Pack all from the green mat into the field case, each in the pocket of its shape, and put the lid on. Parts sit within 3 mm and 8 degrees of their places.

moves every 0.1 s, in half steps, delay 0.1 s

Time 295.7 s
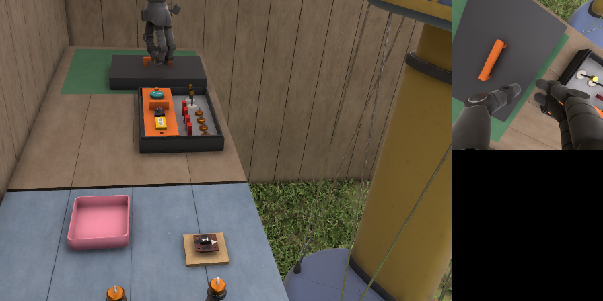C531 R455627596501600500552499414026t500475677i515524678m485524678e515482668

R491498585502550501500
R493500571500542500500
R495506549499528502500
R499510525502516501500
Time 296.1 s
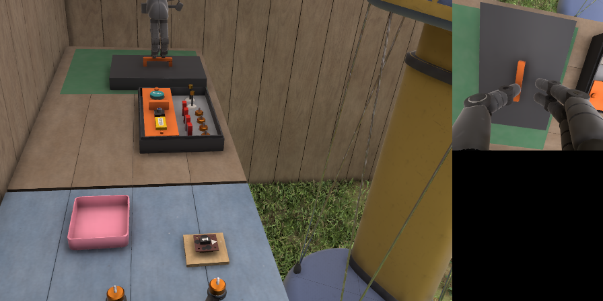C531 R453627613501600499520499402026t500475677i515524678m485523678e522481672

R501508509502506501500
hold
hold
hold
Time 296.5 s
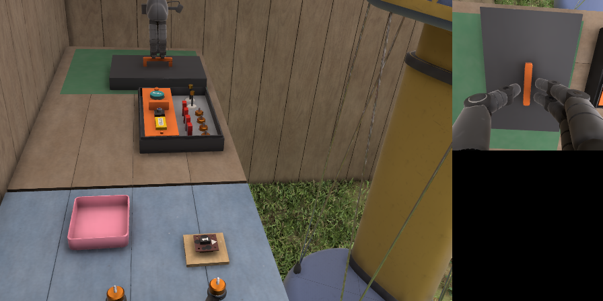C531 R452629615500600500515500401026t500475677i515524678m485523678e522481672

R502502499
R500510500
R500518500
R500522500
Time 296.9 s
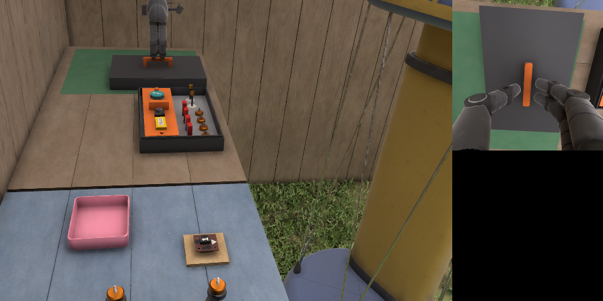C531 R452631615500600500516500401026t500475677i515524678m485523678e520481671

R502520499499500502500
R504514499
R504506499
hold
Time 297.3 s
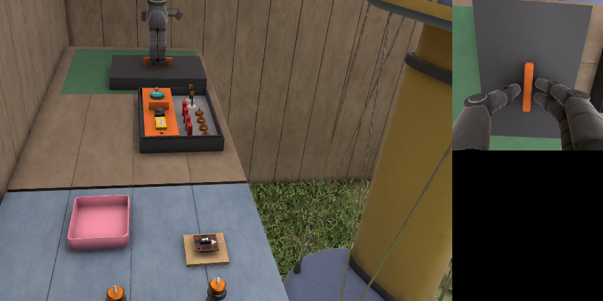C531 R452636616500600500516500401026t500475677i515524678m485523678e519482670

hold
hold
Rt500506500i500496500m500495500
hold
Rt500506500i500496500m500495500
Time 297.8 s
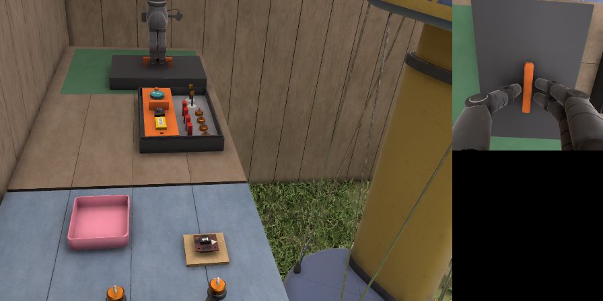C531 R452636615500600500516500401019t500479677i515521678m485520678e519482670

Rt500506500i500496500m500495500
Rt500506500i500496500m500495500
Rt500500499i500496500m500495500
Rt500503499i500501500m500498499
Rt500511496i500494498m500492497
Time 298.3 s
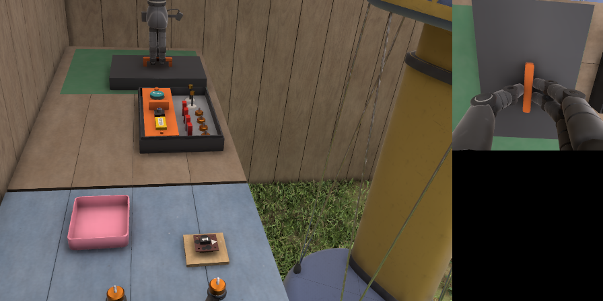C531 R452636615500600500516500401013t500482677i515518678m485517679e519482670

Rt500520491i500488495m500487494
Rt500525488i500483493m500481492
R502488499
R502472499
R504450493500496500500
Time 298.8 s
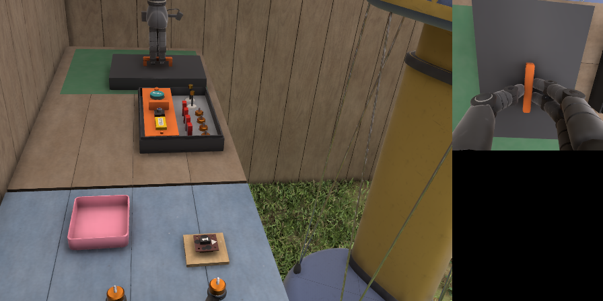C531 R452634615500600500516500401010t500484676i515517677m485517678e520482671

R507428483500492500500
R513418464500482500500
R520422441500470500500
R523440425501462498500
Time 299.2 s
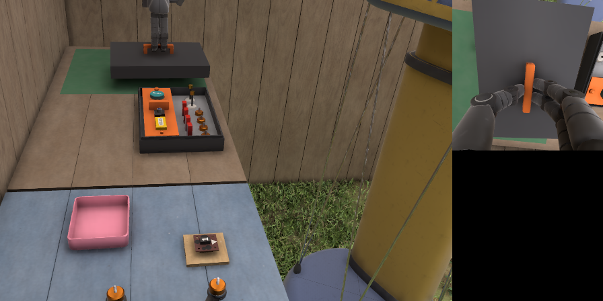C531 R454619608499600499529500404010t500484676i515517677m485517678e524479674

R524460422501458498500
R523476419500456500500
R527484420500458500500
R528490423501458498500
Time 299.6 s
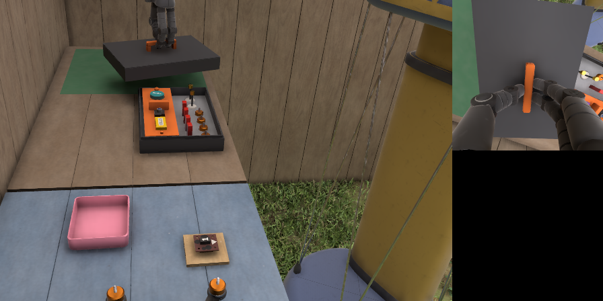C531 R459614592499600500557500418010t500484676i515517678m485517678e518481670

R526494422501458498500
R526496422500458500500e454506467
R527494420498458499500e455502463
R526494416498456499500e452500460
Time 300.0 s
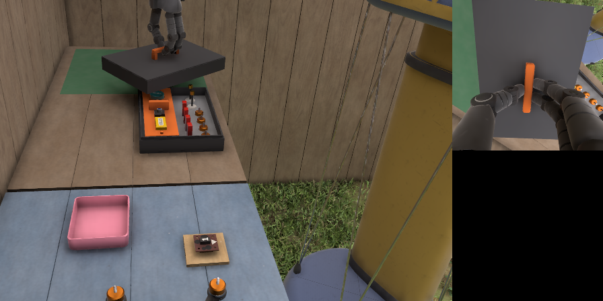C531 R464614575500600500579500439010t500484676i515517678m485516678e509482662

R527494418500456500500e453510456
R528496423500458500500e455510457
R528496423498458499500
R524494422498458499500
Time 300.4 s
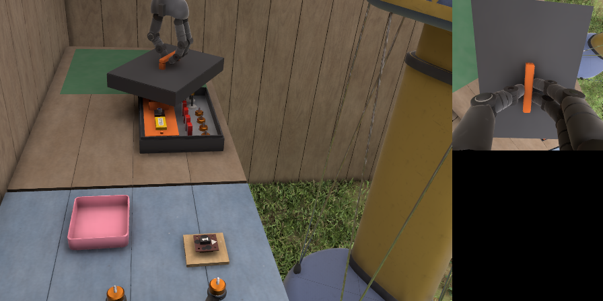C531 R469614558500600500594500467010t500484676i515517678m485516678e498484652

R526496422500458500500
R526500422500460500500
R526502422500460500500
R525506426500460500500e456510440
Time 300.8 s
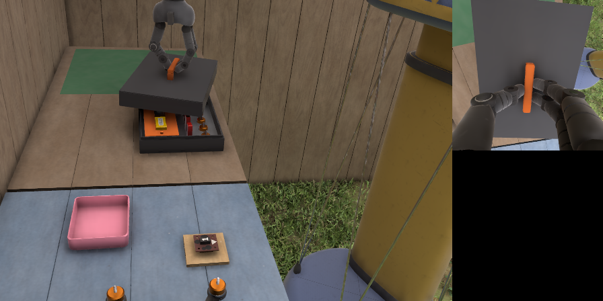C531 R474614542500600500600500497010t500484676i515517678m485516678e487487639

R524514434498464499500e461508438
R519520451498474499500e472510454
R510522476498486499500e489516476
R506518495
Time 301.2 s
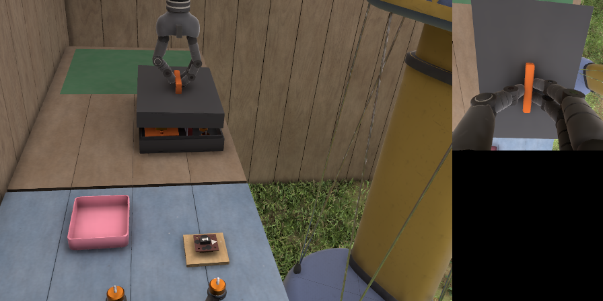C531 R477619531500600500599500517010t500484676i515517678m485517678e480489629

R504506501
hold
hold
Rt500522490i500483493m500481492
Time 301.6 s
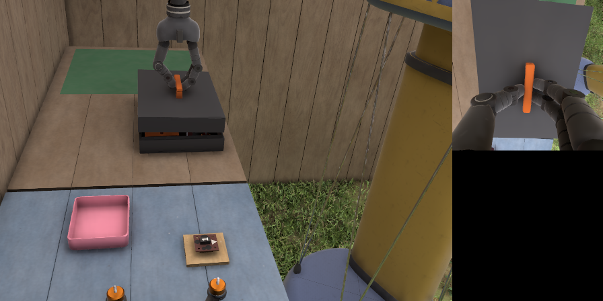C531 R477621531500600499598500517010t500484676i515517678m485517678e480490629

R502496499502500501500
R502502499
R502508499
R504510499502498501500
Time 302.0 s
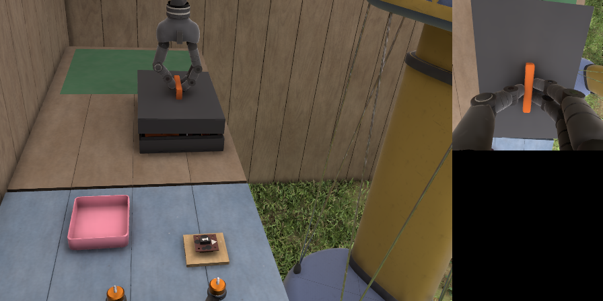C531 R477622531500600500598500517010t500484676i515517678m485516678e480490628

R504508499
R502506499
R502506499
R502508499
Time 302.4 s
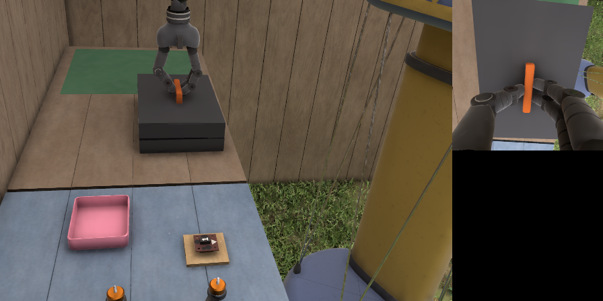C531 R477625531500600501598500518010t500484676i515517678m485516678e479492627

R504508499
R504504501
hold
R502502501
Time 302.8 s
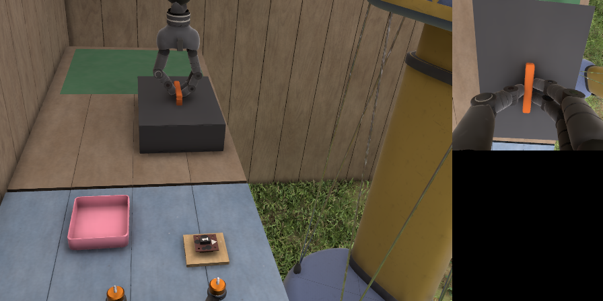C531 R477626531500600501598500518010t500484676i515517677m485516678e479492627

hold
R502504501t500517493i500487495m500485494
Rt500506498i500495499m500495499
R504500501t500499500i500501500m500501500
Rt500498500i500502500m500502500
R504498501t500497500i500503500m500503500
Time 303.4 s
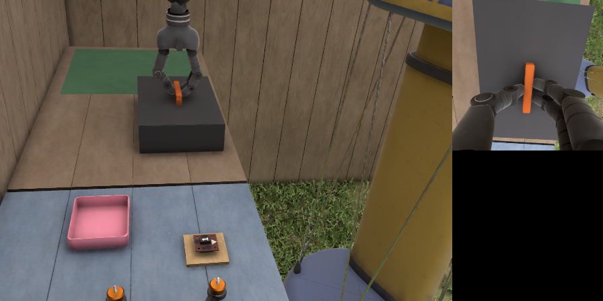C531 R477626531500600501598500518013t500482677i515518678m485518678e479492627

R504492499t500496500i500504500m500504500
R504484499t500486499i500512500m500511500
R502470499t500480500i500520501m500518500
R502454499t500481500i500518501m500518500
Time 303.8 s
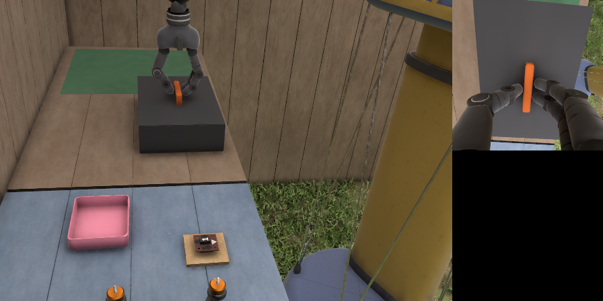C531 R477624531500600501598500518030t500473677i515526678m485525678e479491628

R502432499t500489500i500511500
R502416499e508462521
R502408499e508458521
R502408499e509462519
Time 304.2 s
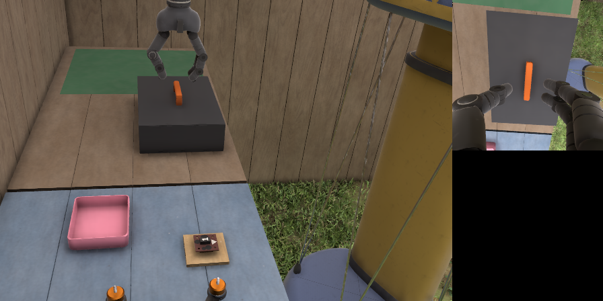C531 R477610531500600500598500518059t500458677i515540678m485540678e481484631

R502414499
R501422498
R501442498e504476507
R502462499e501478504
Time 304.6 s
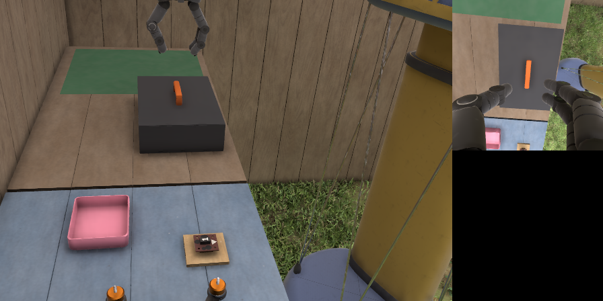C531 R477593531500600500598500518060t500458677i515541678m485540678e482478633

R504480499e501488504
hold
hold
R502498499
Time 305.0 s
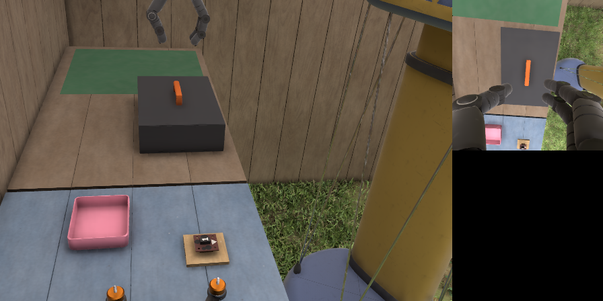C531 R477589531500600501598500518060t500458677i515541678m485540678e482476633

hold
hold
hold
hold
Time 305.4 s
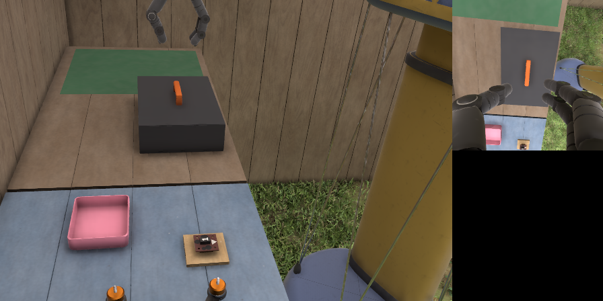C531 R477589531500600501598500518060t500458677i515541678m485540678e482476633

hold
hold
hold
hold
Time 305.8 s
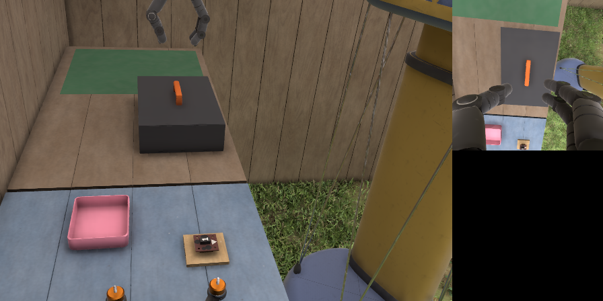C531 R477589531500600501598500518060t500458677i515541678m485540678e482476633

done
